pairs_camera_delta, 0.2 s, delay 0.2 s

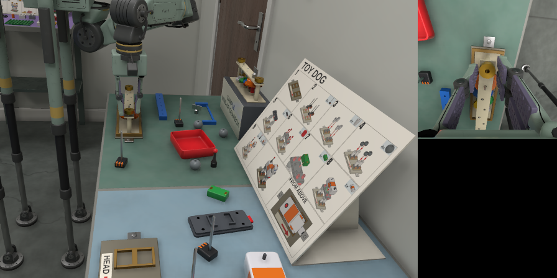R -213 -88 1005, -10 88 46, -96 4 -29, 30. Base. Camera 497, 10 -88 -46

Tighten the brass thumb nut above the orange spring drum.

position x=+0 y=-1 z=+1 rotation rx=+5.3 ry=-48.0 rz=-25.0 | base forward=+0 left=+0 turn_left=+0.0
